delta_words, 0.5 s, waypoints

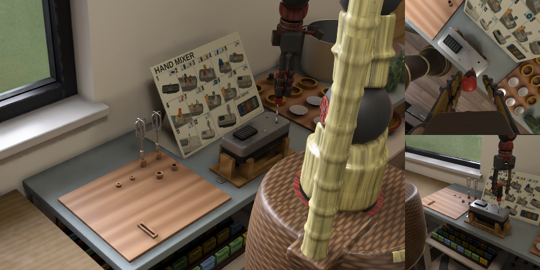R 269 777 1474, -1 100 1, -2 -1 100, 54. Base. Camera 1038, 2 55 84, 100 -5 0

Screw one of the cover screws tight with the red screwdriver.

R right 1 near 4 tipaway 2 B500500500
